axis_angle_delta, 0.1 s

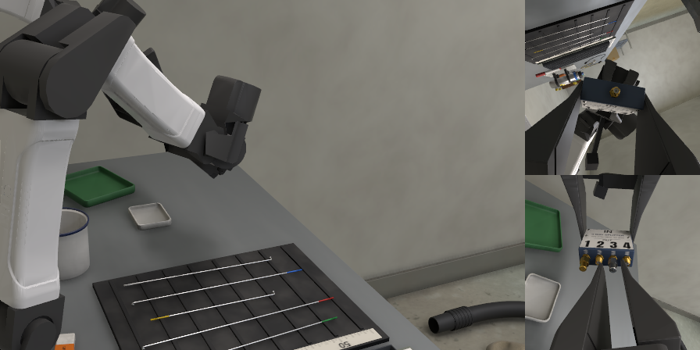R 369 51 180, 12 95 -29, 70 12 71, 17. L 368 116 163, 32 -84 -44, 85 6 52, 54. Camera 40 -922 536, 41 82 -40, 90 -43 5

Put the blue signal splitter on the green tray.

right position: -0.4 0.0 -0.1; rotation: -0.13 -0.93 0.34 9.4
left gripper: 4.4
